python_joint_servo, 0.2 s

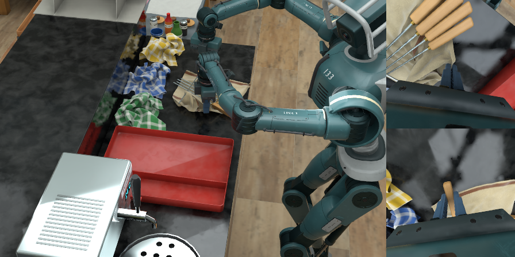R joints 102 42 -106 78 100 -83 -42, 547 -269 47, 0 0 -100, -97 24 0, 16. L joints 90 8 -89 72 89 -91 78, 510 -11 38, 1 0 -100, -24 97 0, 3. Torso joints 418. Base. Camera 341 1548 1359, 10 -73 -67, -99 -15 1
right.servo_j([1.772, 0.734, -1.855, 1.369, 1.746, -1.453, -0.728])
right.gripper.move(0.016)
left.servo_j([1.570, 0.133, -1.558, 1.258, 1.552, -1.581, 1.364])
left.gripper.move(0.003)
torso.move(0.418)
base.move(0.000, 0.000, 0.000)

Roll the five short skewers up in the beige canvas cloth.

right.servo_j([1.775, 0.737, -1.855, 1.396, 1.744, -1.451, -0.665])
right.gripper.move(0.009)
left.servo_j([1.569, 0.151, -1.555, 1.287, 1.551, -1.584, 1.425])
left.gripper.move(0.004)
